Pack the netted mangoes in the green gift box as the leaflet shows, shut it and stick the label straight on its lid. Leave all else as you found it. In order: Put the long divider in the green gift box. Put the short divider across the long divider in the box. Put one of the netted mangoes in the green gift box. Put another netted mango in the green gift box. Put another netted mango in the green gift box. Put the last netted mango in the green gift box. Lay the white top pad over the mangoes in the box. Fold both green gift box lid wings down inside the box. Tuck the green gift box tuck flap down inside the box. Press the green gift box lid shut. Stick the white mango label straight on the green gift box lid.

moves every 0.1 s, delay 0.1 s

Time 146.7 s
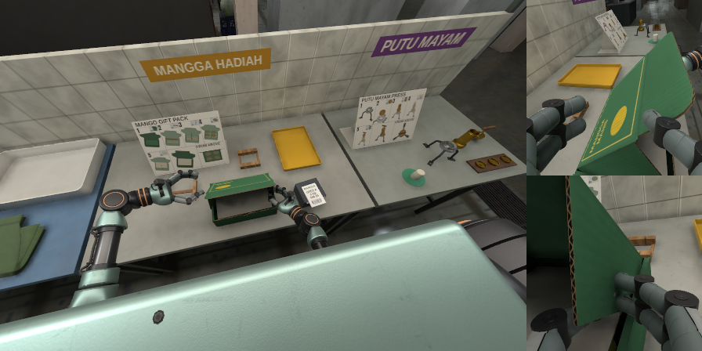C558 R512683342443528577582517555000t500493646i512508646m488508646e561629229 L444642330581542540536518408053t500536646i512465647m488465647e415626232 E488558

L535483505489507525500
L521488501492504517500
L508495499
hold
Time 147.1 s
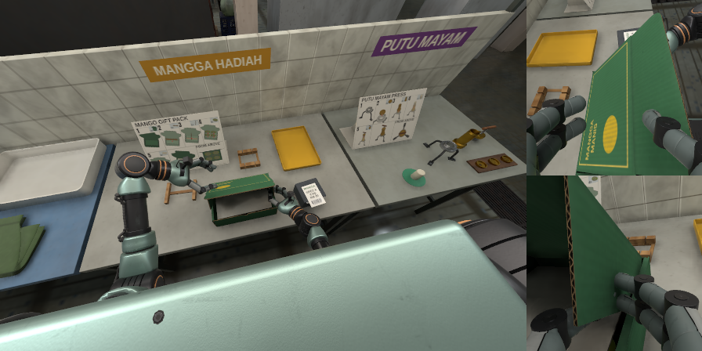C558 R511683342442528577582517555000t500493646i512507646m488509646e560629229 L455637332568568526522514403053t500536646i512465647m488465647e429628245 E488558

L498500498500500500500
hold
hold
Rt500530480i500482491 L502506490501500501500
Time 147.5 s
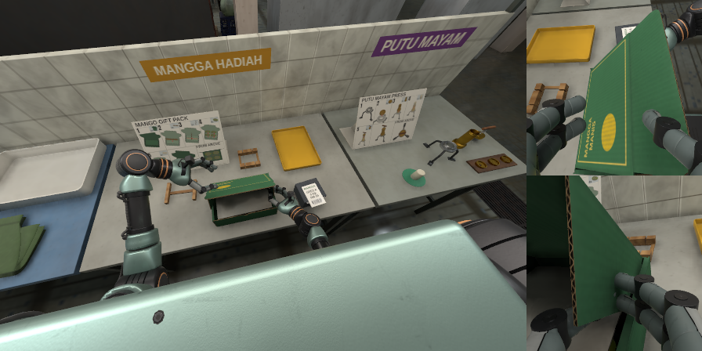C558 R512683342443528577582517555000t500493646i512508646m488508646e560629229 L456637332568569525522514403053t500536646i512465647m488465647e430628246 E488558

L502512481
L503516476502500502500
L503518478503499504500
L504521480503499505500
